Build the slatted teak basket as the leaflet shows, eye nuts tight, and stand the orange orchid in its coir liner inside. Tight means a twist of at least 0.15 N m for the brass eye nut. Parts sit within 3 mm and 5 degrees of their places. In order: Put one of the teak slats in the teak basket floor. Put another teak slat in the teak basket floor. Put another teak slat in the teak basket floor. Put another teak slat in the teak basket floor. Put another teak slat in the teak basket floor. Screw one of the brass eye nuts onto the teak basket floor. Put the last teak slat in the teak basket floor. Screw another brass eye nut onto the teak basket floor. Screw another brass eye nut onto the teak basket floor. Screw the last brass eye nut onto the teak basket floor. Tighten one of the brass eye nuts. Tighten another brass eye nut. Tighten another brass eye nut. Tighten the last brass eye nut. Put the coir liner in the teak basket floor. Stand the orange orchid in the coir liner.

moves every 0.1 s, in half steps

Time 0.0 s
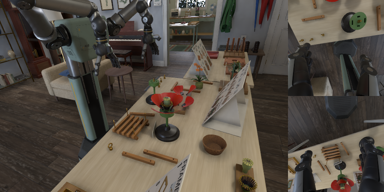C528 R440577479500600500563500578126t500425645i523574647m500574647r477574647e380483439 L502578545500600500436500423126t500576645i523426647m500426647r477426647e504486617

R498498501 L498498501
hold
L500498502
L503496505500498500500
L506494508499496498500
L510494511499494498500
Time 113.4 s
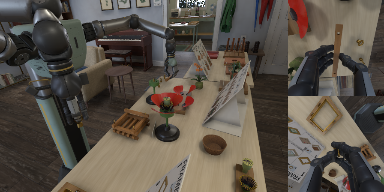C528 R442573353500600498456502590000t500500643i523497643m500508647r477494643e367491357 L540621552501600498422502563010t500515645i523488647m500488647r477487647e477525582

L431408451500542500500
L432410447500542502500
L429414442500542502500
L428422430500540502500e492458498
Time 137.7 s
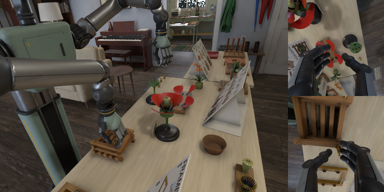C528 R457625382500600499598499480021t500480645i523518647m500519646r477518647e414525329 L518572479500600499440501580029t500524645i523478647m500477647r477478647e467489533

R495442495m500499500e491442502 L506532551497504497500t500493498i500503499m500503499r500503499
R493422486500502500500e479438493 L510544572495506497500t500499500i500501500m500501500r500501500
R487418458500506502500e459430480 L513556585495506497500
R481426432501508502500e443440470 L513558583495508495500
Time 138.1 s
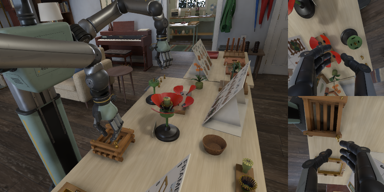C528 R456609376500600499597500477020t500480645i523518647m500518646r477518647e409512328 L521583495502600495443505582026t500522645i523479647m500479646r477479647e465497544

R480432411502512500500e430454459 L514550571495506495500e486554552
R476440402500514500500e426458464 L509538556497504495500e490550541
R475444399500514500500e425456470 L505526540499504498500
R475444399500514500500e430466475 L502514525
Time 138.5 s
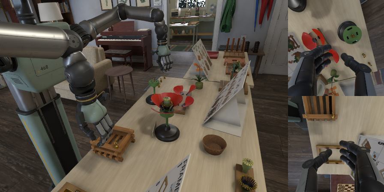C528 R452598358500600500595499469020t500480645i523518647m500518646r477518647e392501319 L523590505504600492446509584026t500522645i523479647m500479647r477479647e462507553

R476446400500514500500e434478476 L500504510
R476448402500512502500e441472488 L498500501
R477448398500514502500e444470493
R477446398498514500500e450480492
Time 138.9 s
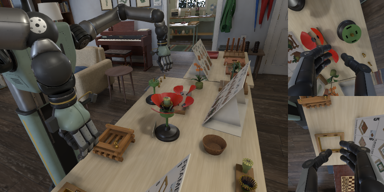C528 R446584333500600500591500458020t500480645i523518647m500518646r477518647e377496315 L524591507504600492447509584026t500522645i523479647m500479647r477479647e461507554

R475450406498512500500e459478499
R476454410500512502500e468474505
R481460424500510500500e482480506
R485468441498508500500
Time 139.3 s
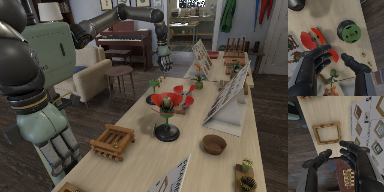C528 R442575315500600500587500450020t500480645i523518647m500518646r477518647e368491315 L523591507504600492446509584026t500522645i523479647m500479647r477479647e461507554

R489478460498506501500
R493486476498504501500
R496492489
hold
